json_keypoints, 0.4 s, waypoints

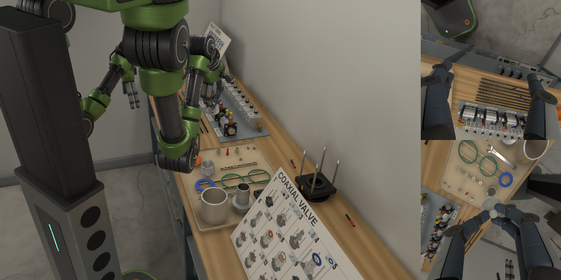R 448 -100 1191, 0 0 -100, -100 -1 0, 3, tips 0 -9 145, 12 14 147, -12 7 146. L 414 321 1091, 0 0 -100, 42 91 0, 126, tips 0 75 145, 12 -74 147, -12 -74 147. Base. Camera -461 -785 1780, 66 51 -55, 61 -79 1
{"right": {"points": [447.7, -100.3, 1311.1, 459.1, -100.1, 1191.1, 436.3, -100.4, 1191.2], "thumb": [0.0, -9.2, 144.8], "index": [11.5, 14.4, 147.4], "middle": [-11.5, 7.0, 145.6]}, "left": {"points": [413.5, 321.6, 1211.2, 444.6, 387.6, 1091.1, 382.9, 255.2, 1091.3], "thumb": [0.0, 75.2, 145.4], "index": [11.5, -74.1, 146.5], "middle": [-11.5, -74.1, 146.5]}, "base": [0.0, 0.0, 0.000]}

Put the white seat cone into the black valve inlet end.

{"right": {"points": [533.2, -246.3, 1318.7, 542.2, -249.7, 1198.7, 523.1, -243.8, 1198.7], "thumb": [0.0, 0.2, 140.5], "index": [11.5, 1.4, 142.4], "middle": [-11.5, 2.5, 143.9]}, "left": {"points": [413.4, 320.5, 1211.5, 444.5, 386.7, 1091.6, 382.8, 254.3, 1091.5]}}
